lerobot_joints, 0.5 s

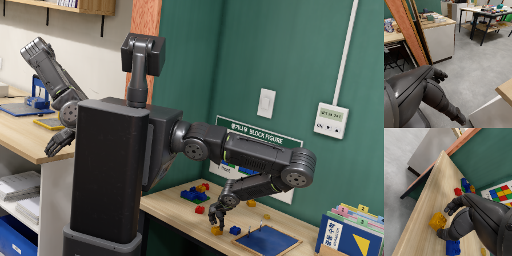R joints 24 90 -78 140 1 -32 46, 298 -265 35, 16 -15 -98, 71 71 0, 38, tips 13 14 104, 20 65 105, 6 64 105, -8 34 55, -18 33 50. L joints -24 130 -4 144 -99 81 51, 289 415 196, 42 40 -82, 85 -48 21, 81, tips 13 10 103, 18 -89 104, 3 -89 105, -11 -90 102, -24 -88 86. Torso joints 704. Base. Camera -1241 -542 790, 93 26 -25, 29 -95 12
{"right_j1.pos": 23.9, "right_j2.pos": 90.4, "right_j3.pos": -78.2, "right_j4.pos": 139.7, "right_j5.pos": 0.6, "right_j6.pos": -31.6, "right_j7.pos": 46.0, "right_grip.pos": 47, "right_thumb_x.pos": 12.7, "right_thumb_y.pos": 13.6, "right_thumb_z.pos": 104.4, "right_index_x.pos": 20.0, "right_index_y.pos": 64.6, "right_index_z.pos": 105.4, "right_middle_x.pos": 5.6, "right_middle_y.pos": 64.2, "right_middle_z.pos": 105.2, "right_ring_x.pos": -8.2, "right_ring_y.pos": 33.7, "right_ring_z.pos": 55.1, "right_little_x.pos": -17.8, "right_little_y.pos": 32.9, "right_little_z.pos": 49.9, "left_j1.pos": -23.9, "left_j2.pos": 130.0, "left_j3.pos": -4.0, "left_j4.pos": 143.9, "left_j5.pos": -99.1, "left_j6.pos": 80.7, "left_j7.pos": 51.0, "left_grip.pos": 100, "left_thumb_x.pos": 12.6, "left_thumb_y.pos": 10.3, "left_thumb_z.pos": 103.3, "left_index_x.pos": 17.8, "left_index_y.pos": -89.0, "left_index_z.pos": 104.3, "left_middle_x.pos": 3.3, "left_middle_y.pos": -89.5, "left_middle_z.pos": 105.3, "left_ring_x.pos": -10.6, "left_ring_y.pos": -90.1, "left_ring_z.pos": 102.1, "left_little_x.pos": -23.6, "left_little_y.pos": -87.9, "left_little_z.pos": 85.7, "t1.pos": 703.6, "forward.pos": 0.0, "left.pos": 0.0, "turn_left.pos": 0.0}

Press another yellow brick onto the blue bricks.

{"right_j1.pos": 22.8, "right_j2.pos": 88.0, "right_j3.pos": -79.0, "right_j4.pos": 137.1, "right_j5.pos": -2.8, "right_j6.pos": -31.3, "right_j7.pos": 47.8, "right_grip.pos": 32, "right_thumb_x.pos": 13.2, "right_thumb_y.pos": 21.5, "right_thumb_z.pos": 103.5, "right_index_x.pos": 20.0, "right_index_y.pos": 55.9, "right_index_z.pos": 105.4, "right_middle_x.pos": 4.9, "right_middle_y.pos": 57.2, "right_middle_z.pos": 104.4, "right_ring_x.pos": -8.2, "right_ring_y.pos": 33.7, "right_ring_z.pos": 54.7, "right_little_x.pos": -17.4, "right_little_y.pos": 32.8, "right_little_z.pos": 49.1, "left_j1.pos": -23.9, "left_j2.pos": 130.0, "left_j3.pos": -4.0, "left_j4.pos": 143.9, "left_j5.pos": -99.1, "left_j6.pos": 80.7, "left_j7.pos": 51.1, "left_grip.pos": 100, "left_thumb_x.pos": 12.6, "left_thumb_y.pos": 10.3, "left_thumb_z.pos": 103.3, "left_index_x.pos": 17.8, "left_index_y.pos": -89.0, "left_index_z.pos": 104.3, "left_middle_x.pos": 3.3, "left_middle_y.pos": -89.5, "left_middle_z.pos": 105.3, "left_ring_x.pos": -10.6, "left_ring_y.pos": -90.1, "left_ring_z.pos": 102.1, "left_little_x.pos": -23.6, "left_little_y.pos": -87.9, "left_little_z.pos": 85.7, "t1.pos": 703.6, "forward.pos": -0.1, "left.pos": -0.1, "turn_left.pos": 0.0}
